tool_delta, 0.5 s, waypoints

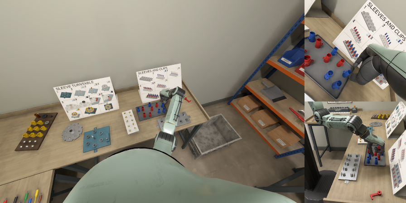R 99 795 624, -2 100 3, -46 -4 89, 14, tips 20 33 149, 20 79 150, 8 52 90, -13 48 80. Base. Head -17 52. Camera 884, 0 79 62, 100 0 0

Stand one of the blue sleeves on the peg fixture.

R502501542500500500499t500500500i500501500m500500500r500500500 B500500500
